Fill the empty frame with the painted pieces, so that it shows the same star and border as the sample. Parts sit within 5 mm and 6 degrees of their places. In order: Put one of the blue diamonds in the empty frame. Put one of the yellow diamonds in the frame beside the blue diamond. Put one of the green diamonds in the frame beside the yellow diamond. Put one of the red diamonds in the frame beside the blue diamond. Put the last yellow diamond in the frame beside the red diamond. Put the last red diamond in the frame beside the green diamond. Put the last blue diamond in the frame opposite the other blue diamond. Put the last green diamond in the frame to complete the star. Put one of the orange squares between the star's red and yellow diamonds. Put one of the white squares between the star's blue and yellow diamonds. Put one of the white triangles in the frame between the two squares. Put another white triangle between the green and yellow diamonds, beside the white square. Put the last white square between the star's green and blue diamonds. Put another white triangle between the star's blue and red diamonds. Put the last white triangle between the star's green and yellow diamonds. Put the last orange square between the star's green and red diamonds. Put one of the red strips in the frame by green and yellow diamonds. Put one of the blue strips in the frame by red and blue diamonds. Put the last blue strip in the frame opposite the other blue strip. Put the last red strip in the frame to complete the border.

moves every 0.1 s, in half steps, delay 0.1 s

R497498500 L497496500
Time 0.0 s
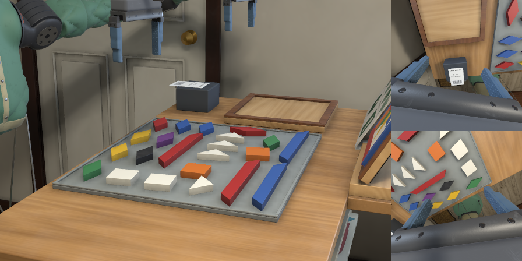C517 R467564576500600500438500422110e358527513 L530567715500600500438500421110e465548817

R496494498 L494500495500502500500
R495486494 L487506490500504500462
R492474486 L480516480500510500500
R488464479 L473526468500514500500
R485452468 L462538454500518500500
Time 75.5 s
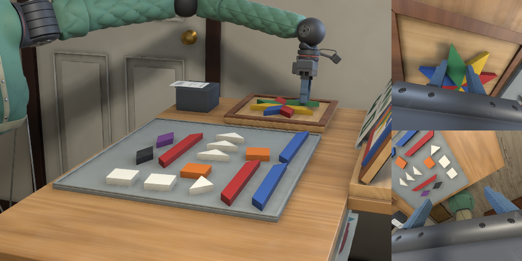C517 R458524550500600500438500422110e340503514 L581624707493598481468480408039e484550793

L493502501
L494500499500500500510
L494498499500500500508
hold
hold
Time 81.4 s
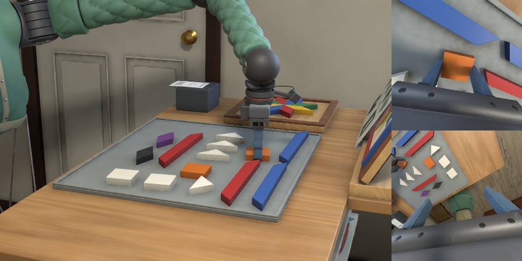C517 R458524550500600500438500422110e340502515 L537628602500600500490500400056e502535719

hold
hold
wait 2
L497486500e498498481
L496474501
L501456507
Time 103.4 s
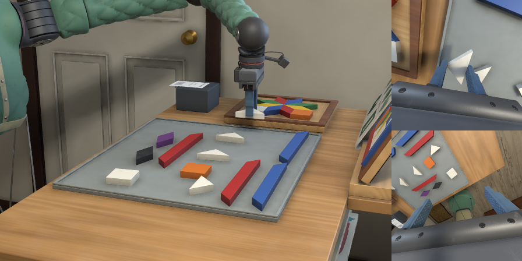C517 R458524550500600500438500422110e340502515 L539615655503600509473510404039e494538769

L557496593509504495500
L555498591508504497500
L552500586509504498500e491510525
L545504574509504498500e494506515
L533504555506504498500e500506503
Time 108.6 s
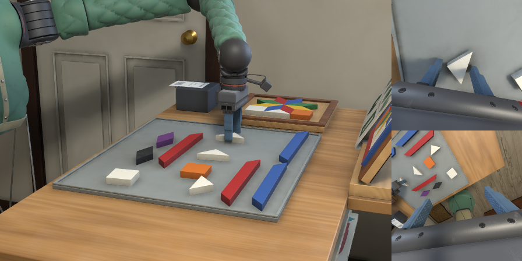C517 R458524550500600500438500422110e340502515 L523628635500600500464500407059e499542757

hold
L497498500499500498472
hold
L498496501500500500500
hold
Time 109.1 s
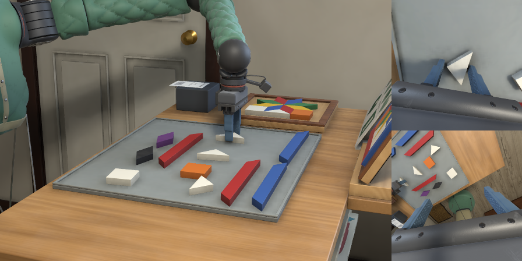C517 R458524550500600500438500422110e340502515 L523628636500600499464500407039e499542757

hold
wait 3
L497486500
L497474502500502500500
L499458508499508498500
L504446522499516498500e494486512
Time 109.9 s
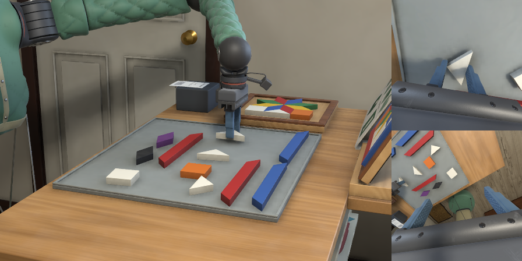C517 R458524550500600500438500422110e340502515 L523625636500600499463499407039e498541759

L513448553500528497500e487490538
L523458581501540494500e479502564
L526476599499548493500e473516582
L528486605501554492500
L529494606501556492500
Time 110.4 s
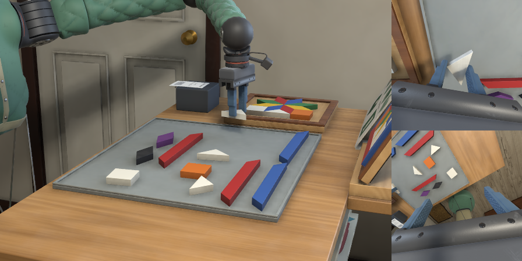C517 R458524550500600500438500422110e340502515 L528615655504600498434501425039e490542779

L531496605503556490500
L531496605503558490500
L528494602504556492500e458526573
L529496606505558491500e456526570
L529496606506558488500e453530567
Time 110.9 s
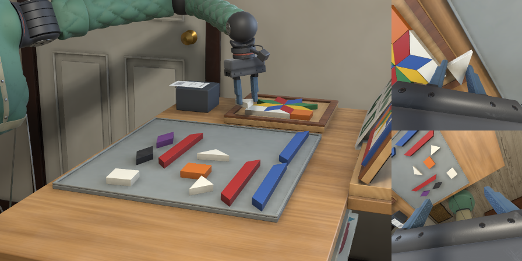C517 R458524550500600500438500422110e340503514 L537615683511599495406509468039e477551803

L529498606506558488500
L527500600507556489500
L525504584507552489500
L519508564507546489500
L511510540505532494500
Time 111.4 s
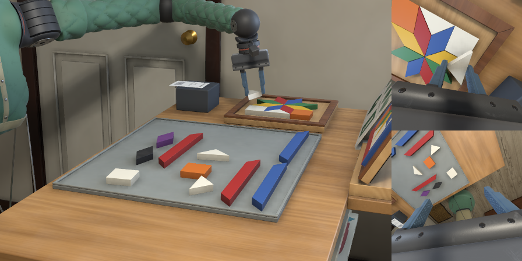C517 R458524550500600500438500422110e340503514 L544616709518598493404519519039e464561819

L504510522504520495500
L499506508503510498500
L497500502502504499500
hold
hold
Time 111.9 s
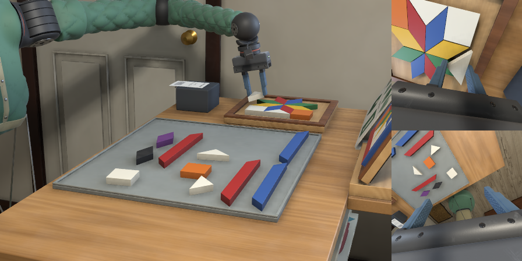C517 R458524550500600500438500422110e340503514 L546619713520598493408521533039e462562821

L497504500
L498514501499498498500
L498518501
L500516500
L502512499
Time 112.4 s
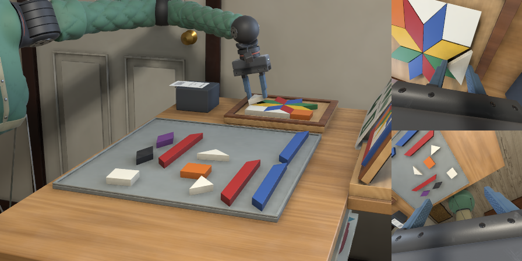C517 R458524550500600500438500422110e340503514 L546622713520598493408522532039e462562821

L502506499
L500502497
L499498498500502500510
L499496498500502500508
L497496500
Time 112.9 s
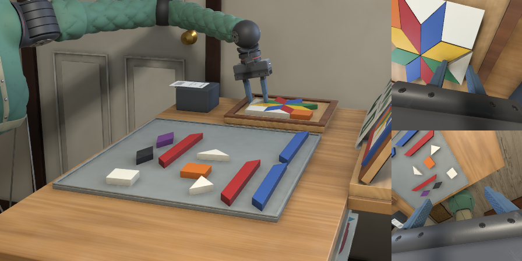C517 R458524550500600500438500422110e340503514 L547625713520598493408521532049e462562820

hold
L497496500
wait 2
L497486500
L495474496
L484466479
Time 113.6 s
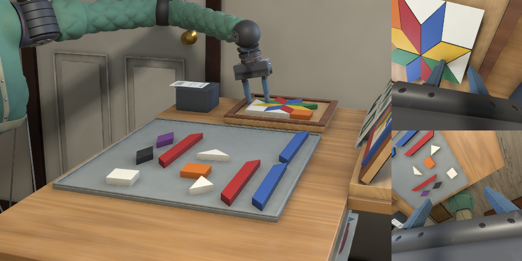C517 R458524550500600500438500422110e340503514 L547623713520598493408521532047e462562820

L473466458500498500500
L460472432501498502500
L449482415500498503529e545464447
L441490404501498504500e553460438
L441492404
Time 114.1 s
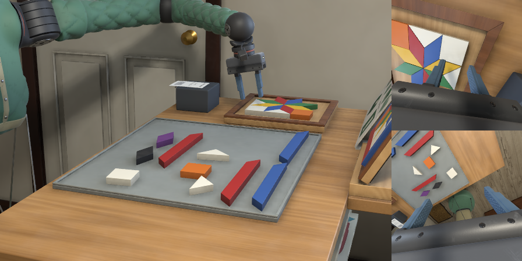C517 R458524550500600500438500422110e340503514 L538617697519598493407520531047e470556812

L437500399501500504500
L440498403501498504500
L441496404501498504500e555462414
L440496403501498504500e552460414
L440496403e550466408
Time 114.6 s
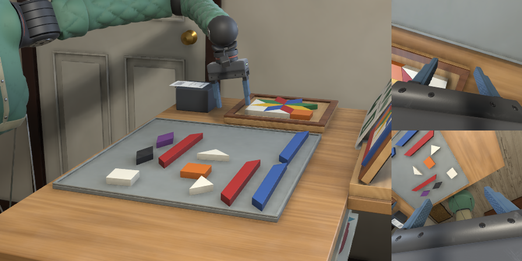C517 R458524550500600500438500422110e340503515 L523617673516599495406517530076e481549797

L438496401501498504500e550470401
L440496403e546470399
L440496403501500504500e542470394
L440496403499498506500e538476392
L437496399499498506500e536480386
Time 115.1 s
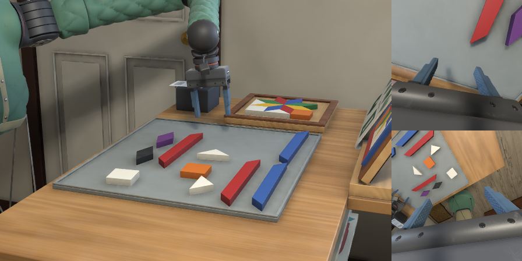C517 R458524550500600500438500422110e340503515 L506617643512599496405512528076e495538767

L440496403501498504500e531484383
L440496403e526486384
L438496401500498503500e521488380
L438496401501498504500e517490378
L441498404501498504500e511494380
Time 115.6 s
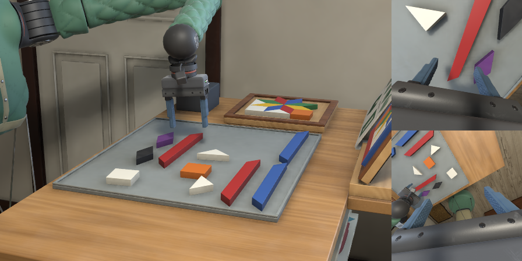C517 R458524550500600500438500422110e340502515 L490617617508600497404509526076e501533738

L440498403501498504500e507498378
L440496403e501500380
L440496403500500503500e496502381
L440498403501498504500e492506382
L442496403501498504500e486508381
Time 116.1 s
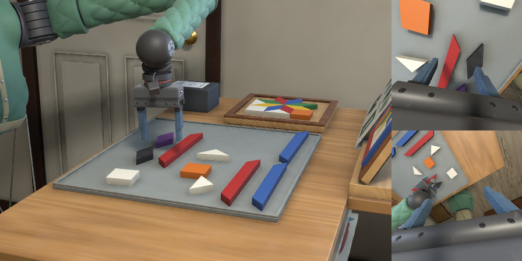C517 R458524550500600500438500422110e340502515 L475617590505600499403505525076e500531707

L441498404500498503500e482512382
L443500410500498503500e481516393
L452504426500498503500e481518411
L463504443500498503500e484522427
L475506461e489520450
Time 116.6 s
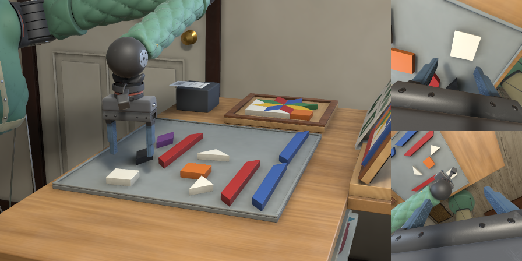C517 R457524549500600500438500422110e340502515 L462618568502600500403502523076e496532686

L486508478498500501500e493520465
L495506494e498520481
Le500514490
hold
hold
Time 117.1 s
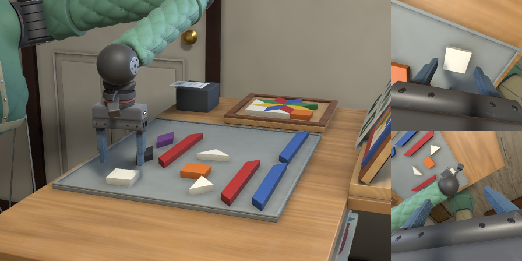C517 R457524549500600500438500422110e340502515 L458620562501600500403501523076e494533679

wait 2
L500498503
L501498504
hold
L501498504
hold
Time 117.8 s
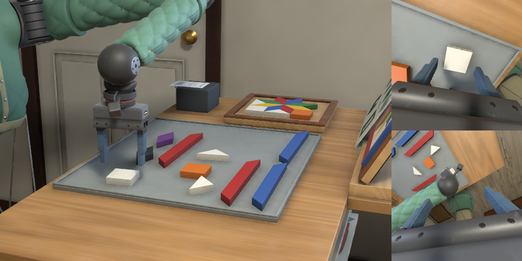C517 R457524549500600500438500422110e340502515 L459620562501600500403501523076e495533680

hold
L498510501501500502500
L498522501
L498528501
L498526501
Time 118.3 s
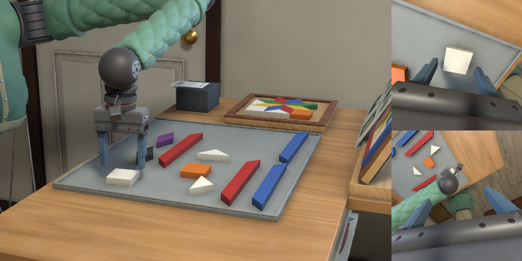C517 R457524549500600500438500422110e340502515 L459623562500600500403500523076e495535679

L498520501
L500512503
L500504503
hold
L498498501
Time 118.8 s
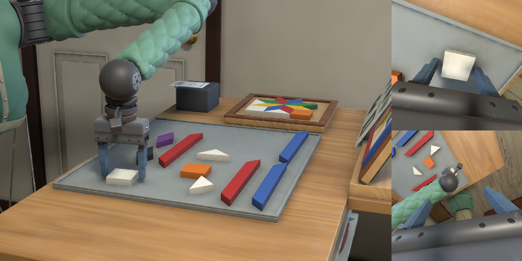C517 R457524549500600500438500422110e340502515 L459628562500600500403500523076e495538678

L498498501500500500472
hold
hold
hold
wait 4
L500486503e498500494
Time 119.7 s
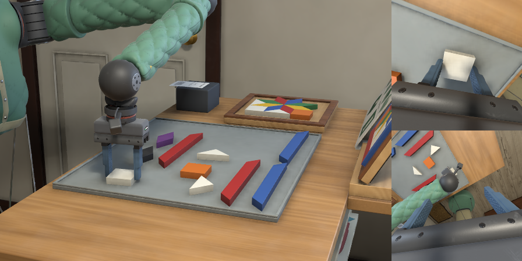C517 R457524549500600500438500422110e340502515 L459629562500600500403500523056e495538678

L501474504e498494497
L505456509e499488506
L513448520e504488522
L536448543e514490550
L554460567500500503500e520496571
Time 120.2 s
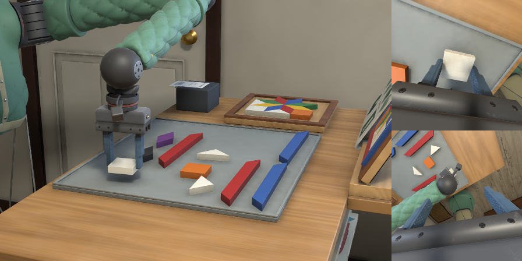C517 R457524549500600500438500422110e340502515 L461619565500600500403500523056e496533685

L567476583501502504500e522504584
L571488589e521512590
L571496589501502502500e519520587
L571496584501502502500e514518580
L572496586502502503500e511518583
